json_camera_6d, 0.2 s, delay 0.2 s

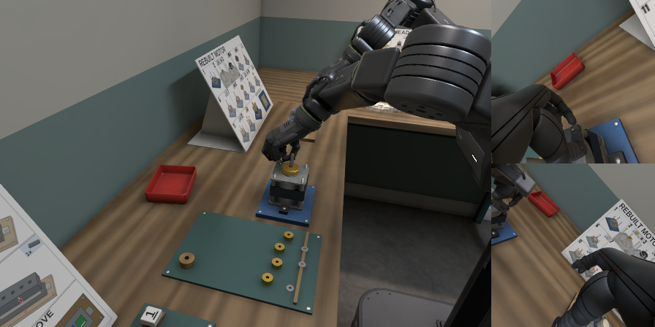R 224 -172 902, -2 86 51, -99 -7 8, 81, tips 13 -11 103, 20 88 105, 6 90 105, -8 34 56, -18 33 50. L 78 -3 777, -2 86 51, 100 1 3, 4, tips 15 -26 91, 15 -47 92, 6 -38 53, -9 -36 47, -18 -35 43. Base. Camera 482, 2 -86 -51
{"right": {"position": [0.224, -0.172, 0.902], "rotation": [-0.099, 0.507, -0.856, -0.995, -0.066, 0.075], "gripper": 0.081, "thumb": [0.013, -0.011, 0.103], "index": [0.020, 0.088, 0.105], "middle": [0.006, 0.090, 0.105], "ring": [-0.008, 0.034, 0.056], "little": [-0.018, 0.033, 0.050]}, "left": {"position": [0.078, -0.003, 0.777], "rotation": [-0.018, -0.514, 0.858, 1.000, 0.007, 0.025], "gripper": 0.004, "thumb": [0.015, -0.026, 0.091], "index": [0.015, -0.047, 0.092], "middle": [0.006, -0.038, 0.053], "ring": [-0.009, -0.036, 0.047], "little": [-0.018, -0.035, 0.043]}, "base": [0.000, 0.000, 0.000]}

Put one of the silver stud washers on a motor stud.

{"right": {"position": [0.224, -0.172, 0.902], "rotation": [-0.098, 0.507, -0.856, -0.995, -0.067, 0.075], "gripper": 0.081, "thumb": [0.013, -0.011, 0.103], "index": [0.020, 0.089, 0.104], "middle": [0.006, 0.090, 0.105], "ring": [-0.008, 0.034, 0.056], "little": [-0.018, 0.033, 0.049]}, "left": {"position": [0.078, -0.002, 0.777], "rotation": [-0.018, -0.514, 0.858, 1.000, 0.007, 0.025], "gripper": 0.007, "thumb": [0.014, -0.024, 0.091], "index": [0.015, -0.050, 0.092], "middle": [0.006, -0.037, 0.053], "ring": [-0.009, -0.035, 0.047], "little": [-0.018, -0.035, 0.043]}, "base": [0.000, 0.000, 0.000]}
